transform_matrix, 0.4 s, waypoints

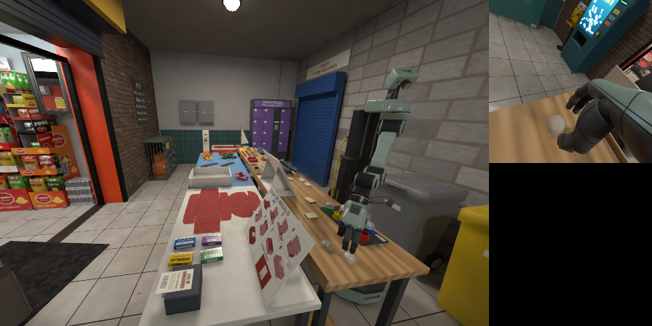R 569 -606 74, 0 0 -100, 60 -80 0, 57, tips 19 18 148, 31 94 150, 8 95 150, -13 48 79. Base. Camera 1046 -1124 565, -95 14 -28, 14 99 2
matrix: 0.797 0.604 0.003 0.569 0.604 -0.797 -0.001 -0.606 0.002 0.003 -1.000 0.074; gripper: 0.057; thumb: 0.019 0.018 0.148; index: 0.031 0.094 0.150; middle: 0.008 0.095 0.150; ring: -0.013 0.048 0.079
base: 0.000 0.000 0.000

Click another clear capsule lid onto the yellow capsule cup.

matrix: 0.797 0.605 0.003 0.579 0.605 -0.797 -0.001 -0.608 0.002 0.003 -1.000 0.021; gripper: 0.058
